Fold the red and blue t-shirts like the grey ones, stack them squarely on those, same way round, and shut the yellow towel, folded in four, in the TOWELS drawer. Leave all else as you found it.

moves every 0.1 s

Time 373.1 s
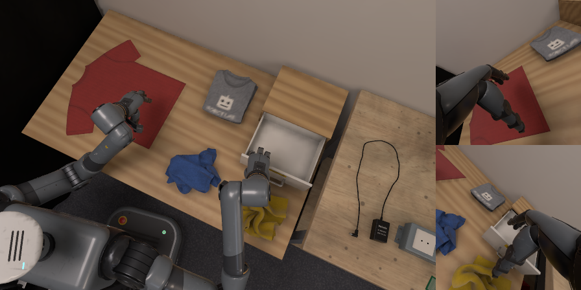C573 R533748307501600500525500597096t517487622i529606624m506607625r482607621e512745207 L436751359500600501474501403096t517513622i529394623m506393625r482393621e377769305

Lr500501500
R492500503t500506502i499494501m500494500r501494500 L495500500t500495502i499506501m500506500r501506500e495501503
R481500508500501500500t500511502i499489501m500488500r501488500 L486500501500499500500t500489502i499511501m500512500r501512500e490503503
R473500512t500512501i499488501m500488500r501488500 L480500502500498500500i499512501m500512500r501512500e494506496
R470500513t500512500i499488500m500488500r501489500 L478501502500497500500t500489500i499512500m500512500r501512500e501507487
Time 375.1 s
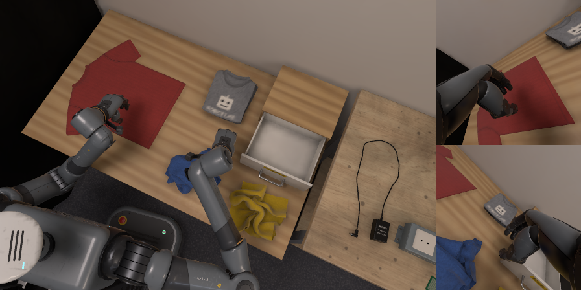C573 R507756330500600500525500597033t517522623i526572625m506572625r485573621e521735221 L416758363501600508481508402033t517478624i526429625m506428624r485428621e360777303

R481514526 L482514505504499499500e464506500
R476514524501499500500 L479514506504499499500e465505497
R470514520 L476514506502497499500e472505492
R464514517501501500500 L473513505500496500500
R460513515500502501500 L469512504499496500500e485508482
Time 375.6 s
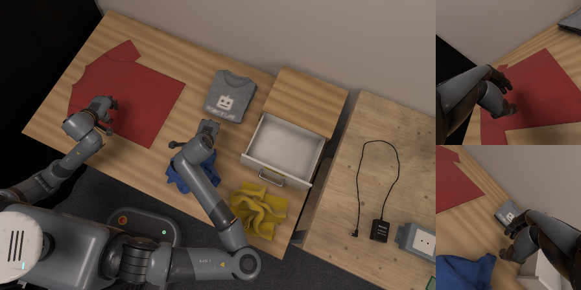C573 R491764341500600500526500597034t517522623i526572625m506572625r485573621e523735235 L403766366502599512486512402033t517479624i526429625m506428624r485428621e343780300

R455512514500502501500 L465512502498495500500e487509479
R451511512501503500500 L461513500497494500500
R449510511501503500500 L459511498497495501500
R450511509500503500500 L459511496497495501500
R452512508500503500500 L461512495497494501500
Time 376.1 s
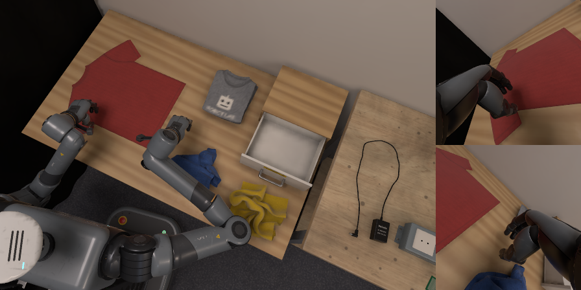C573 R465770347500600500531500595034t517522623i526572625m506572625r485573621e517746256 L382773365501600507496507400033t517479624i526429625m506428624r485428621e334784288

R454512507500502500500 L463512496498495501500
R458512505500502500500 L466512496498495500500
R463513503500503500500 L470512497498495500500
R467514502500503500500 L474513497498496501500
R471516501500503501500 L478514498498496501500
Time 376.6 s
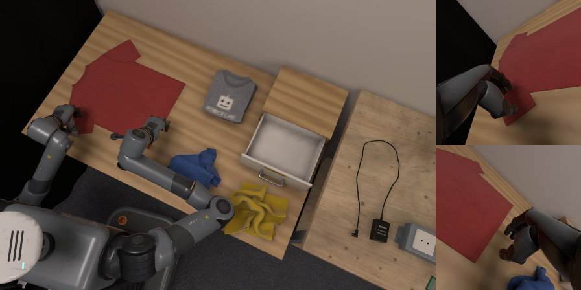C573 R445777349500600500536500593034t517522623i526572625m506572625r485573621e505755272 L366779363500600503504503400033t517479624i526429625m506428624r485428621e326785277

R475518499500504501500 L482514498498496500500
R477519498500504500500 L484514498498496500500
R480518498500503500500 L485515498499496500500
R481518497501503500500 L486514499499497500500
R485515497 L489511499499498500500
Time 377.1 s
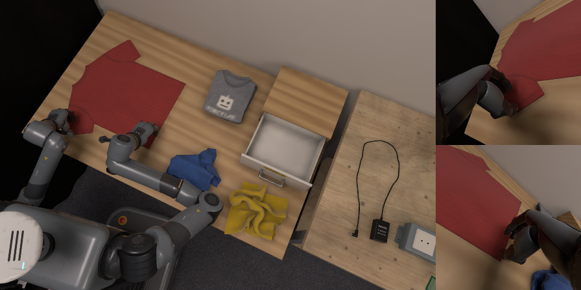C573 R432788348500600501542499591034t517522623i526572625m506572625r485573621e496761276 L356788362500600500511500401033t517479624i526429625m506428624r485428621e323785269

R492508498500501500500 L495506499
L499502500500499500500
hold
hold
R500504500 L500503500
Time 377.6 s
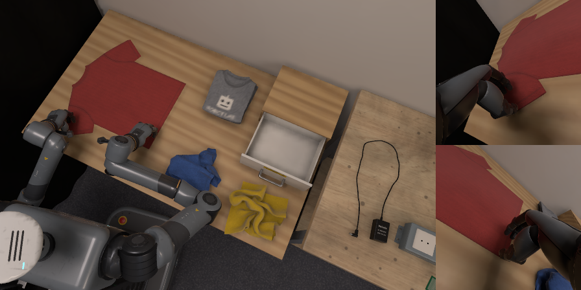C573 R431789348500600501543500590034t517522623i526572625m506572625r485573621e494762277 L356789362500600500512500401033t517479624i526429625m506428624r485428621e323785267

R500508500e502499499 L500508500
R500512500 L500512499
R501513501 L500513499
R500512500 L500511500e496498495
R500509500 L500509500
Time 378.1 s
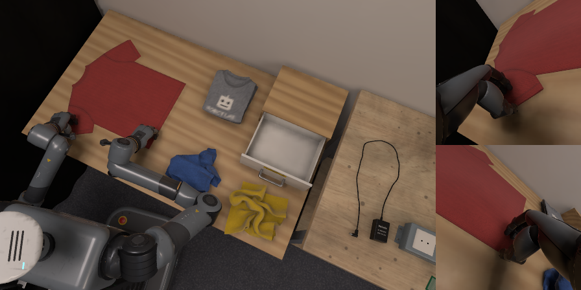C573 R431795348500600501543500590034t517522623i526572625m506572625r485573621e495763275 L356795362500600500512500401033t517479624i526429625m506428624r485428621e322785264

R500505500 L500506500
Li500499500
Rm500501500
Lm500499501
Ri500499500m500500501r500498500 Lt500498500m500500501r500501500
Rt500504500i500495500m500496500r500495500 Lt500494500i500503501m500504501r500505500
Rr500495500
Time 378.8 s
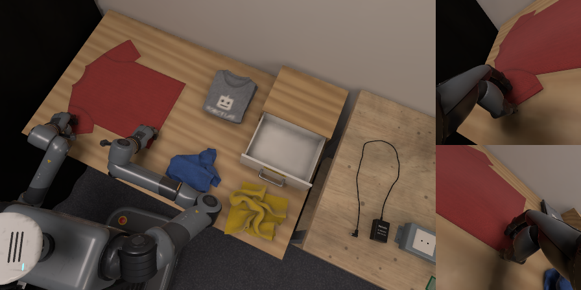C573 R431795348500600501543499590032t517522623i526571625m506571624r485571621e495763275 L356795362500600501512501401031t517477624i526429625m506429625r485429621e322785264

Rt500504500i500495500m500495500r500495500 Lt500495500i500504500m500505500r500505500
Rt500503500i500495500m500496500r500494500 Lt500495500i499507500m500506500r500505500
Rt500503500i500495500m500496500r500494500 Lm500506500r500505500
Rt500503500i499495500m500496500r501494500 Lt500495500i499506500m500505500r500505500
Rt500504500i499494500m500496500r501494500 Lt500495500i499507500m500506500r500505500
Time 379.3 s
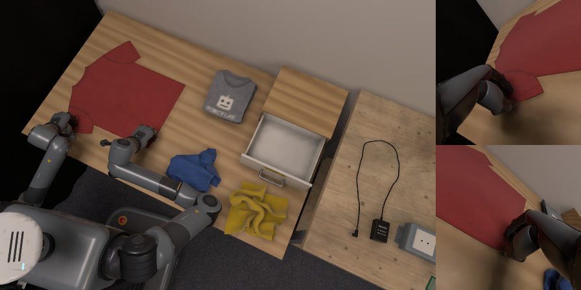C573 R431795348500600502543499590020t517528623i525564625m506564624r486562621e495763275 L356795362500600501512501401016t517469624i525436625m506437625r486437621e322785264

Ri499494500m500496500r501494500 Lt500495500i499507500m500506500r500505500
Rt500504500i499494499m500496500r501494500 Lt500495500i499507500m500506500r500505500
Rt500504500i499494499m500496500r501494500 Lt500495500i499508499m500506500r500506500
Rt500504500i499494500m500496500r501494500 Lt500494500i499508499m500506500r501506500
Rt500504500m500496500r501494499 Lt500494500i499508499m500506500r501506500
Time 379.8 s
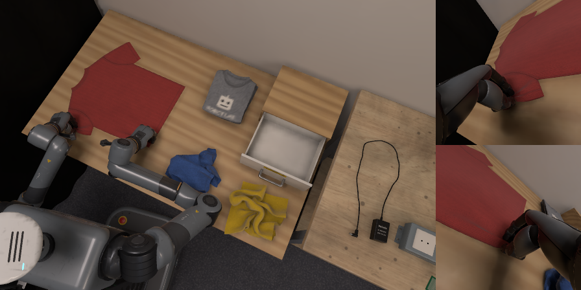C573 R431795348500600501543499590008t517533623i524556625m506558624r487552622e495763275 L356795362500600501512501401002t517464624i524444626m506446625r487446621e322785264

Rt500504500i500495500m500496500r500495499 Lt500492499i500502499m500506499r501506500
Rt500504500i499494499m500496500 Lt500493498i500505498m500503499
Rt500505500i499494499m500496500 Lt502482494i499512496m500506497
Rt500506500i500498499m500495500 Lt503471488i499517493m500509495
Rt500507499m500495500 Lt504466485i498519492m500511495
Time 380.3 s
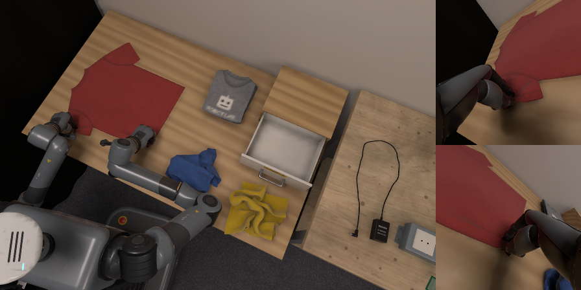C573 R431795348500600501543499590000t517536625i524552625m506553625r487547621e495763275 L356795362500600501512501401000t516462625i524449625m506448625r487452621e322785264

Rt500503499m500495500
Rt500511497i499493498m500498499
Rt502522492i499487496m500496497 Lt505467485
Rt504531486i499482492m500493495
Rt504532485i498481491
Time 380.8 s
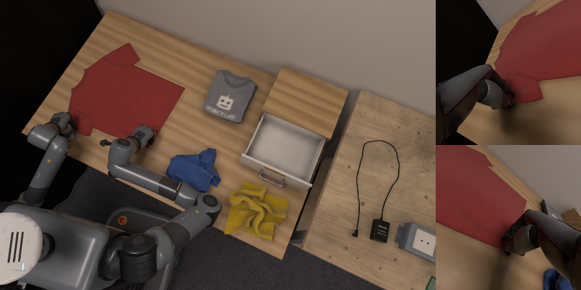C573 R431795348500600501543499590000t517537624i524552625m506552625r487547621e495763275 L356794362500600501512501401000t516461625i524450625m506448626r487452621e322785264

hold
hold
hold
L500505500
hold
hold
R500503500
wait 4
R501500501499500500500 L501498502499502500500
R501496502498500500500 L502491505498505500500
R501493503 L502486507498506500500m500512494
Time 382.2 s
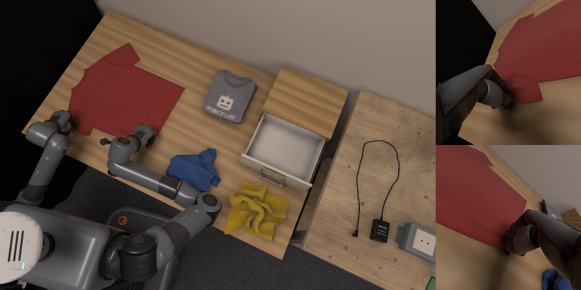C573 R431794349500600499543501590000t516538624i524552625m506552624r487547621e495763276 L356792363500600499507499400000t515458624i523454623m506447626r487452621e322785267

R501491503499500501500 L503481508499507500500
R502490503499500501500 L505479510499508500500i499514493
R502490503498500501500 L506479512498508500500
R502491505497500501500 L507480515497510500500
R503492506497500501500 L508480518497512501500
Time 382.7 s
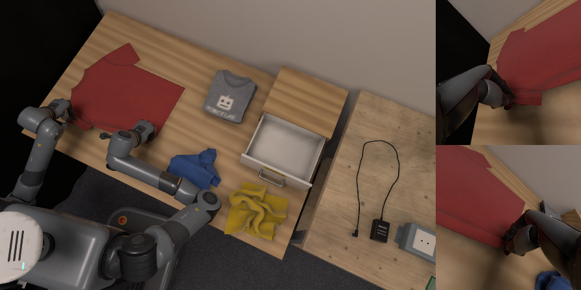C573 R432789351498600496543505590000t516538624i524552625m506552624r487547621e494761278 L359781370499600495491495401000t514457624i523453624m506447626r487452621e323783281

R503493507497500502500 L509481520497513501500
R503493507497500502500 L510482521497513501500
R503494507497500501500 L510484522497512500500
R504495507498500501500 L510486522497511500500
R504497507498500501500 L510489520498510501500
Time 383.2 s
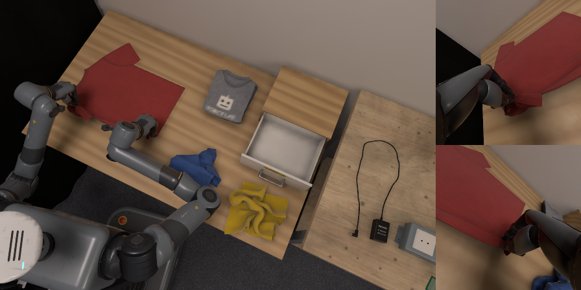C573 R434786354495599491542511590000t516538624i524552625m506552624r487547621e494760280 L365772381496599489468489406000t514457624i523453624m506447626r487452621e325777300

R504498506498500501500 L509491518498509501500
R503498505498500501500 L508493516498508500500
R502499505 L507495514499506500500
Re501496503 L504497509500503500500
hold
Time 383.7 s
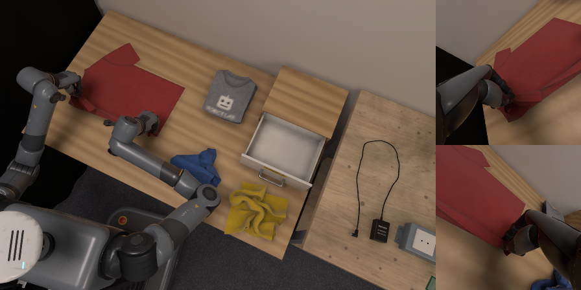C573 R435785357494599488542513590000t516538624i524552625m506552624r487547621e493758282 L368769388494599487458486410000t514457624i523453624m506447626r487452621e328772310

hold
hold
hold
R500500500499500500500
hold
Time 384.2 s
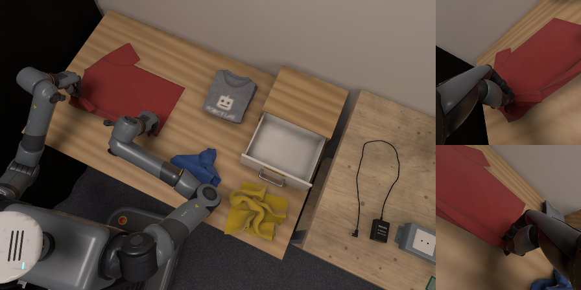C573 R435785357494599487542514589000t516538624i524552625m506552624r487547621e494758282 L368769388494599488458486410000t514457624i523453624m506447626r487452621e328772309

hold
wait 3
R501500502499500501500 L503502506499503501500
R503501505498500502500 L506504512497506501500
R503502506497500502500 L508505516497507502500
R503502506496500502500 L509506518497508502500
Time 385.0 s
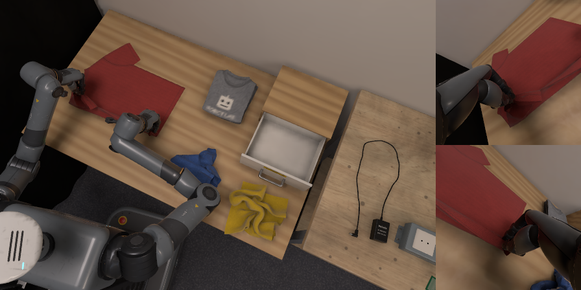C573 R436785358492599485542517589000t516538624i524552625m506552624r487547621e493758283 L370770392492599485454483413000t514457624i523453624m506447626r487452621e329769314

R503502507496500502500 L509507519496509502500
R504503508496500502500 L510509520496510503500
R504504508495500502500 L511512522496512503500
R504504507494500503500 L511514522496512503500
R504505507494500503500 L511515521496511504500
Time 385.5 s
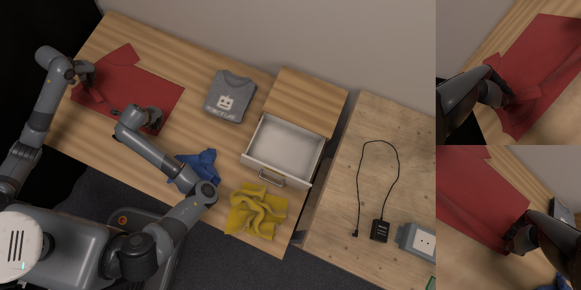C573 R437787362488596475541528587000t516539624i524552625m506552624r487547621e491757285 L375776404482596479437472427000t514457623i523453624m506447626r487452621e334760324

R504506507493500503500 L511517519496511504500t507471486
R503506507493500503500 L510518517497510504500
R503506506493500503500 L508518515497509504500
R502506504494500503500 L506517512497507504500
R501505503495500503500 L506516510498506503500
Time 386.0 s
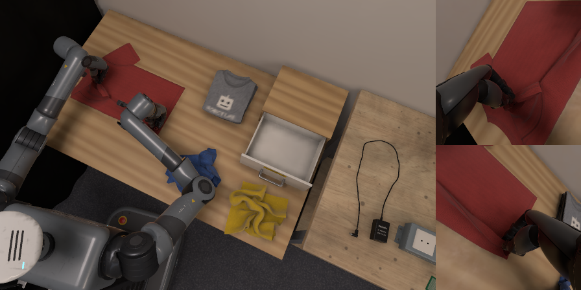C573 R439790365483592464539540583000t516539624i524552625m506552624r487547621e489755289 L379785412471593476429462441000t514457623i523453624m506447626r487452621e343750332

R501505503496500502500 L505515508499506502500
R502504503496500502500 L504513507499505502500
R501503501 L502508504
R500501500 L501502501500501501500
hold
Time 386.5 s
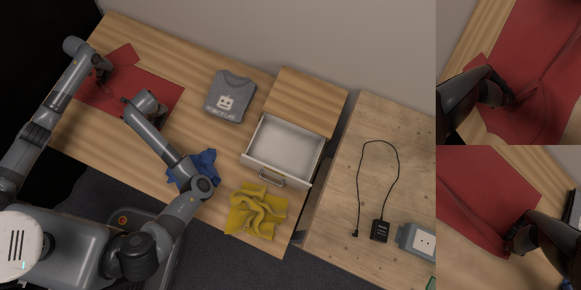C573 R439792366480588458538547580000t516539624i524552625m506552624r487547621e487755290 L381791416465590476426457448000t514457623i523453624m506447627r487452621e348746334

hold
hold
R501499502t504526489i499486494m500494497r500503501 L502499502t506476489i499510495m500509494r500498500
R502498503t502509496i500499498m500505499r499508500 L503499503t504495497i500496500m500497498r499493500
R502498504t501490499i501513499m500514500r498518501 L504498503t503512500i502484501m500490498r498483500
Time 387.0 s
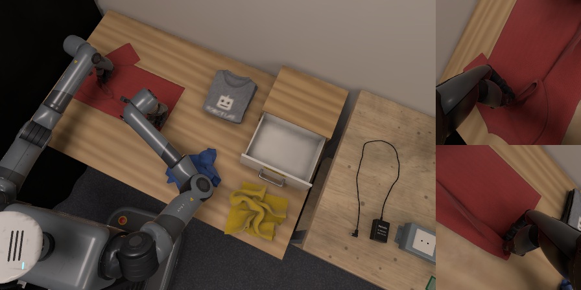C573 R440792367480589458538546580000t516539624i524553625m506553624r487550621e487755290 L382791416465590476426457448000t513455622i524451624m506447625r487450621e349745335

R502498504t500484500i502516500m500512500r498521501 L504498503t501521501i502481501m500487500r498481500
R502498504t500481501i502517500m500514501r499514500 L504498503t502519502i501486501m500488500
R502498504t500490500i501509500m500507500 L504498502i501490500m500491501r499493500
R502498504t500497500i500502500m500504500 L504498502
R502498505t500501500 L504498503500500499500t501502500m500497500
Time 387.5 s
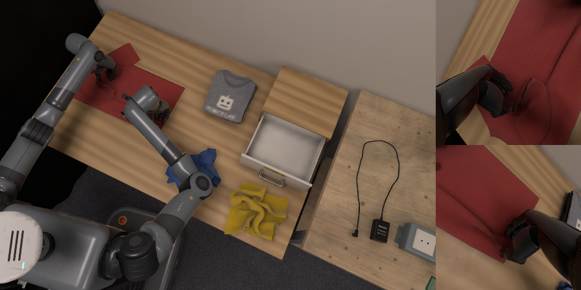C573 R441791369480589458538546580032t517522623i526571625m506570624r485570621e487754292 L384790418465590476426457448028t516476624i526431625m506431625r485430621e352743336

R504496508503500499500 L506495507502499497500
R505494512506499497500 L508492510504498495500
R507492514508498496500 L507490510505498493500
R507490514510497495500 L505488510506498492500
R504487515512496495500 L499485508506497492500
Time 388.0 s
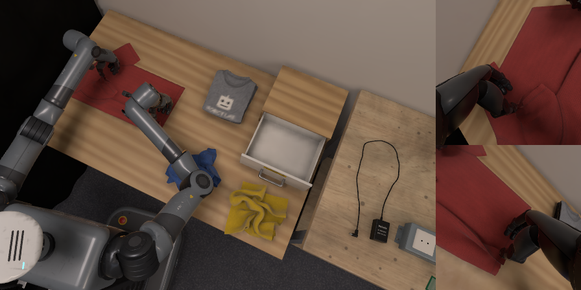C573 R444787376486594468538535586030t517523624i526570625m506570624r485570621e488751293 L388786423475595482424469443030t517476624i526430625m506430625r485430621e352741337

R500484515513495496500 L493483505507496491500
R494481516513495496500 L484482505508496491500
R489480517512495495500 L477481506508496491500
R484480515511495496500e497491508 L474482508507496491500
R483481513511495497500 L473485509506496492500
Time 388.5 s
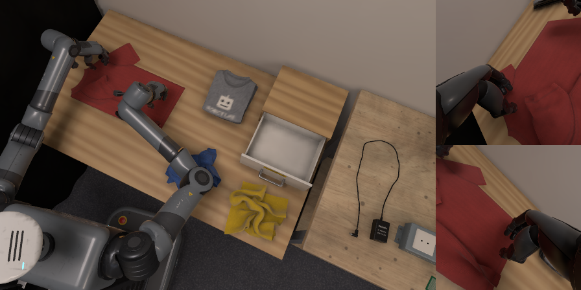C573 R440777385496599490531511595030t517523624i526570625m506570624r485570621e487748295 L379776427492600495425491435030t517476624i526430625m506430625r485430621e340748333

R484482511509496497500 L475486509505497494500
R485485508507497498500 L478488508504498495500
R491492504504499499500 L487494504
L495498501
R500500500
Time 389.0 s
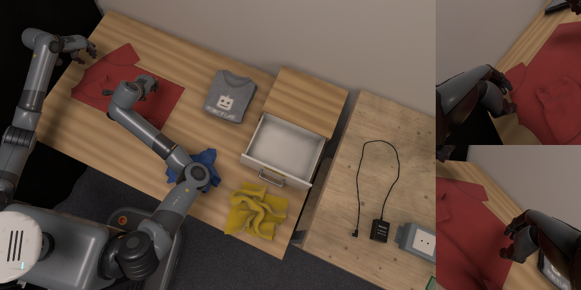C573 R434771389500600500527500596030t517523624i526570625m506570624r485570621e485746298 L370771430500600500427500432030t517477624i526430625m506430625r485430621e335748332

hold
hold
hold
B504500495
B516500481
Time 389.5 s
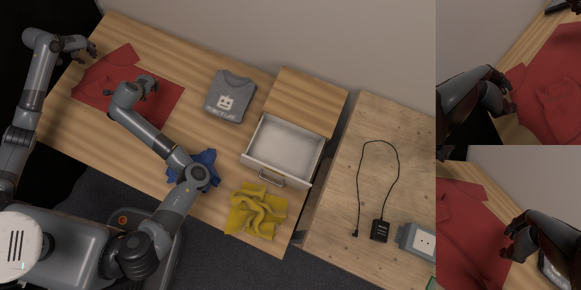C573 R435771390500600500527500596030t517523624i526570625m506570624r485570621e486746298 L371771431500600500426500432030t517477624i526430625m506430625r485430621e336748333

L502501501 B531499464
R504503504 B542498451
L505504504 B543498449
B536498459
B522499476
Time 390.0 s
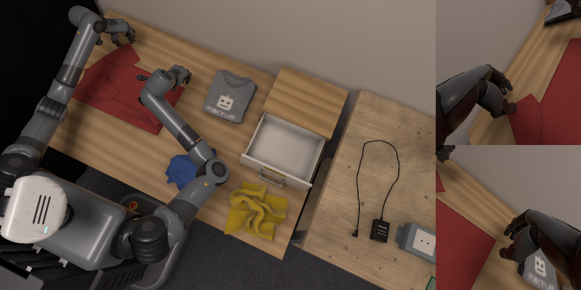C573 R467772401499600500543501590030t517523624i526570625m506570624r485570621e501746301 L412772452499600499416499445030t517477624i526430625m506430625r485430621e359748360

L495495495
R494495494 L492496494
hold
hold
R504504504
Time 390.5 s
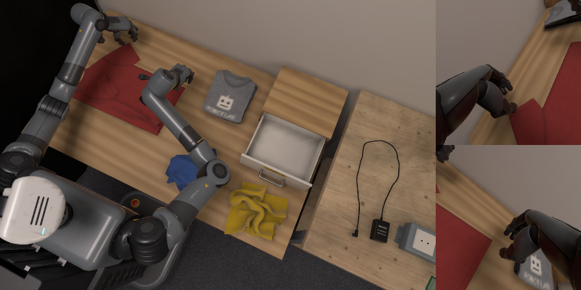C573 R467770400500600501543499590030t517523624i526570625m506570624r485570621e502746302 L411770451500600501416500446030t517477624i526430625m506430625r485430621e360748362

hold
hold
hold
hold
hold
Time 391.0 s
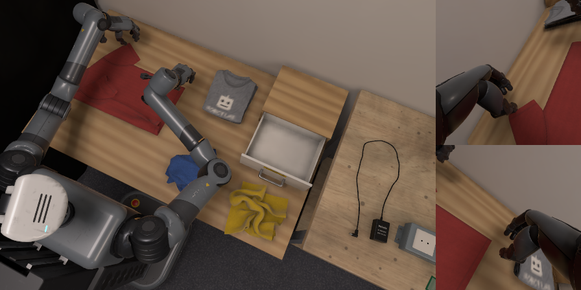C573 R468771401500600500543500590030t517523624i526570625m506570624r485570621e502746302 L413771452500600500416500446030t517477624i526430625m506430625r485430621e361748362

R499504504 L497504503
R495507506499500500500 L493507505
R492511508 L489511506499500501500
R491516510499500501500 L487515508
R491521511498499501500 L487521510499500502500
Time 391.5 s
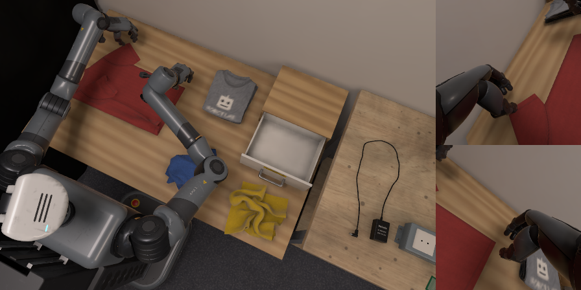C573 R466776404499600499543502590030t517523624i526570625m506570624r485570621e499746304 L409776455499600499416498446030t517477624i526430625m506430625r485430621e360747362

R491525511498499501500 L486525510499500502500
R492528508498500501500 L489527507499499502500
R494528505 L492527504
R496525503 L495525502500500501500
R498522501500500500500 L497522501
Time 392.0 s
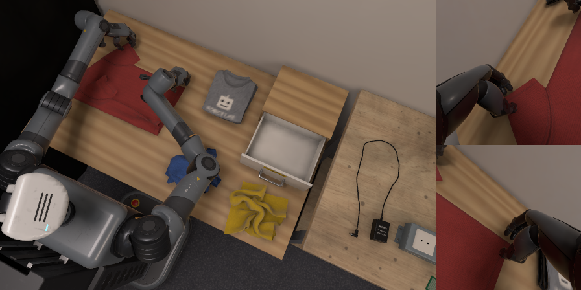C573 R462790408498600495543505590030t517523624i526570625m506570624r485570621e492749306 L403790458496600497416495446030t517477624i526430625m506430625r485430621e362746363

R499517500 L499517500
R499511500 L500512500
R500506500 L499508499
R500505500 L499508499
hold
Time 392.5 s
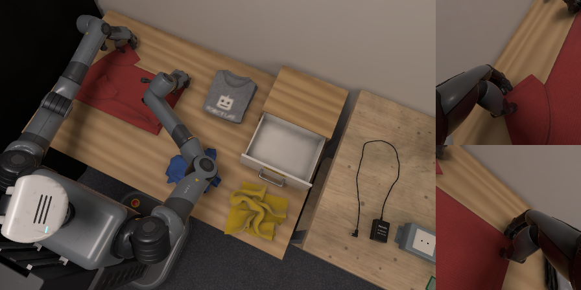C573 R461795408498600496543504590030t517523624i526570625m506570624r485570621e491751306 L403794458496600498416496446029t517477624i526431624m506431624r485430621e363747363

hold
R500505499t500503500i500497500m500498501r500497500 Lt500495500i500501501m500502501r500504500
R499505499t500505500i500495500m500496500r500495500 L498508499t500493500i500503501m500504501r501506500
R499505498m500495500 L497508498i500504500m500504500
R499505498t500504500i499494500m500495500r500495500 L496508498t500494500i500505500m500505500r501506500
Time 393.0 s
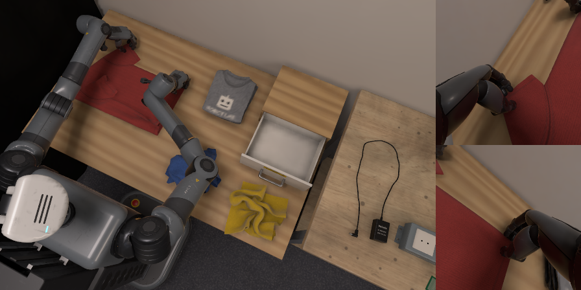C573 R461795408498600497543504590022t517528624i525567625m506565624r486565621e491751305 L403794458497600499416496446019t517470624i525434625m506435624r486436621e362747363

R499505498t500504500i499494500m500496500r500495500 L496508498t500495500i500505500m500505500r501506500
R499505498t500504500i499493499m500495500r500495500 L496508498t500495499i500504500m500505500r501506500
R499505498t500504500i499492499m500495500r500495500 L496508498t500494500i500505500m500505500r501506500
R500505498t500505500m500495500r500495500 L496508498i500504500m500505500r501506500
R500504498t500505500i500495500m500496500r500495500 L496508498t500496500i500504500m500504500r501506499
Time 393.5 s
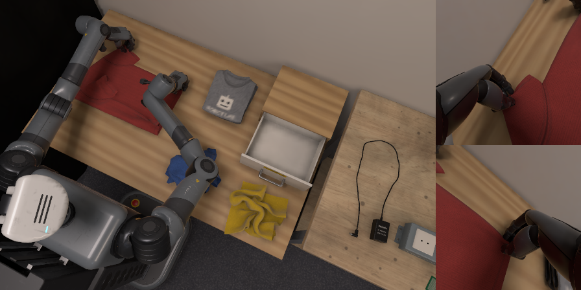C573 R461795407498600496543504590009t517533624i525558625m506558624r487557621e492752305 L402794458496600498416496446005t517463624i525441624m506443624r487445621e361748362

R500504498t500505500i500495500m500496500r500495500 Lt500494499i500504500m500505500r501506499
R500504499t500505500i500495500m500496500r500495500 L497507499i500504500m500504500r501506500
Rt500506500i500495500m500496501r500495500e503498500 Lt500495500i500504500m500504500
Rt500507500i499495500m500496501r500494500 Lt500495500i500504500m500505500
Ri499494499m500495500 Lt500494500i500504500m500505500
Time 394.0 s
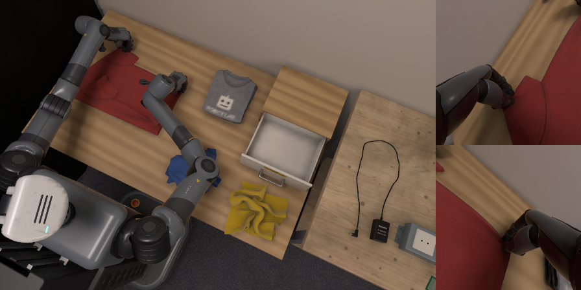C573 R460795406498600496543505590000t516537625i524553626m506553625r487549621e492751305 L402794457496600498416496446000t516461625i524445625m506447625r487452621e361749362

Ri500496499m500498499 Lt500498499i500505500m500501499
Rt501515495i499492497m500495498 Li499506499
Rt503526490i499486494m500493496 Lt501492498i500504499m500503499
R500503499500500499500t505534484i498481491m500490495 L497503498499498500500t502481494i499508496m500506498
R500499498501500499500 L496495495500496499500t504470489i499513494m500509497
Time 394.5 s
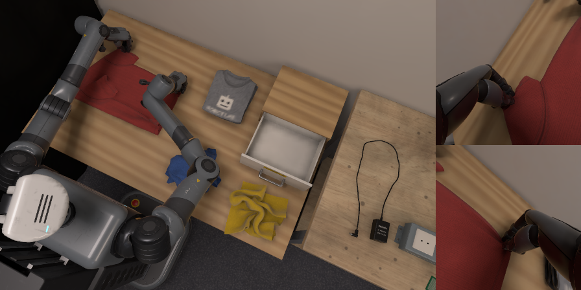C573 R460795406498600496543504590000t516540624i524551625m506552625r487548621e493751305 L401794457497600498417496444000t516460625i524447625m506448625r487452621e360749361

R499496497502500499500 L496488493501495499500t505466485i499517492m500510495
R499493496502500499500 L497482492501495498500
R499491495502500499500 L497480491502495498500t505468485m500511494
R499491496503500499500 L496480490502494498500
R498492496503500498500 L495481489502493498500
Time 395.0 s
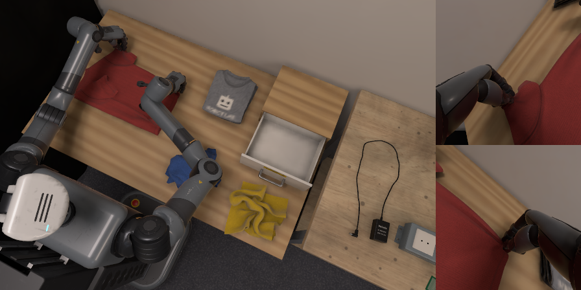C573 R460791405500600501543500591000t515542624i524551625m506552625r487548621e495752303 L400785453500600501423500437000t516458624i524447625m506447626r487452621e353757356

R498492495503500498500 L494482488502493497500
R497491493503500498500 L493481485502492497500
R496491492504500498500 L492480481503490497500
R496492492505500498500 L490479478504488497500
R496492491505500498500 L488479475504488497500
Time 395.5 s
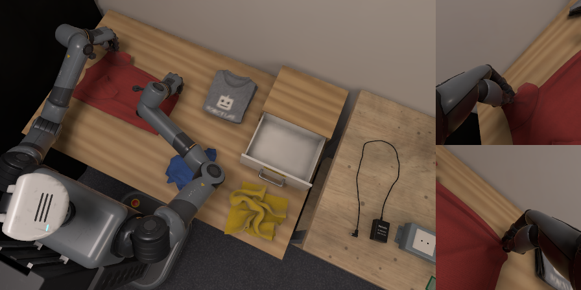C573 R458786401504600509542490590000t515542624i524551625m506552625r487548621e497753300 L395773442505599509438510423000t516458624i524447625m506447626r487452621e346765348

R495493490505500497500 L487481472504487497500
R495494489505500497500 L486483470505487496500
R495495488506500497500 L486487469505487496500
R494497488506500497500 L486493469505486497500
R494500487507500497500 L487501469505486497500
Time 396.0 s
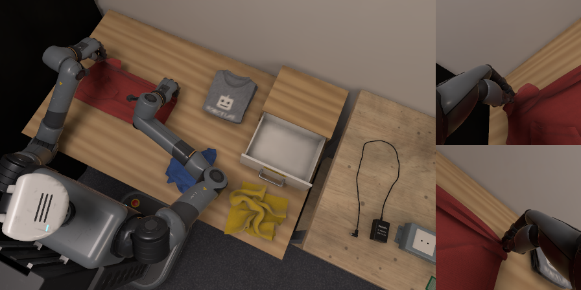C573 R455783395509598520541478588000t515542624i524551625m506552625r487548621e500756296 L387766426509597521461523411000t516458624i524447625m506447626r487452621e340776332

R494502487508500496500e506504490 L487508469506486498500
R494504487508500496500 L487513469507486498500
R495505488508500496500 L487516470507487498500
R495506489507500497500 L488518473506488499500
R495506490507500497500 L490518476506489499500
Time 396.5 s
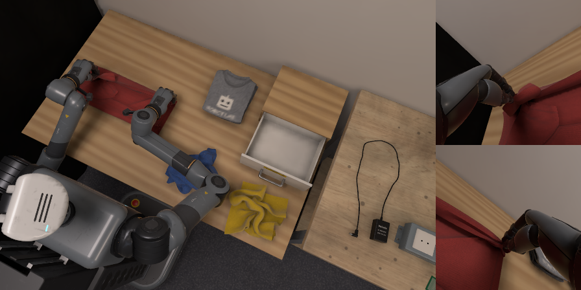C573 R452785389516593534539462584000t515542624i524551625m506552625r487548621e502759291 L380773411505593535484535408000t515457624i524447625m506447626r487452621e338784306

R496506492507500496500 L491518479506490499500
R497507493507500497500 L492517482505492499500
R497508493506500497500 L494517485505493500500e500499466
R497508494506500497500 L494518486505494500500e493496471
R498507495506500497500 L495518487504495500500e493495473
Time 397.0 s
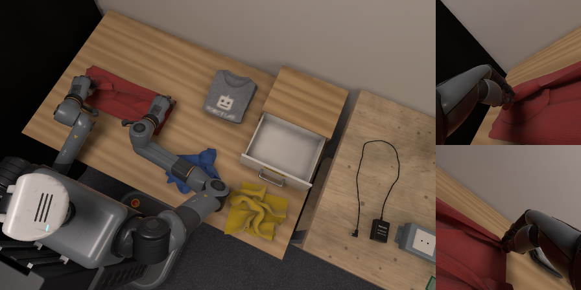C573 R451789386521587545537451579000t515542624i524551625m506552625r487548621e502762287 L376782402501590544497544410000t515457624i524447625m506447626r487452621e338785285

R498507495505500498500 L495518489503495500500e495495477
R498507496504500498500 L496517490504495500500e493494481
R498508496504500498500 L496516491504495500500e496495482
R499505498503500498500 L497512494
L499505498501499500500
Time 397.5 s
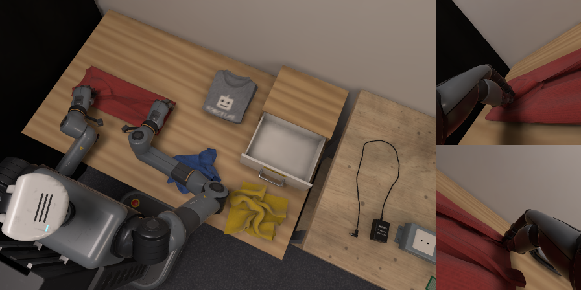C573 R450792384525582552535443574000t515542624i524550625m506552625r487548621e501764286 L374790397497587550504550413000t515457624i524447625m506447626r487452621e336782275

hold
R500500500
Rt506529486
R499499498t505523490i499488495m500494496r500503500 L500499498t504476489i499512494m500507495r500497500
R499498497t503504497i500503499m500506499r499510501 L500498496t502496496i500498498m500496498r499487501
R499498496t502485500i501515501m500515499r498520501 L500498496t502514500i501485500m500486499r498483500
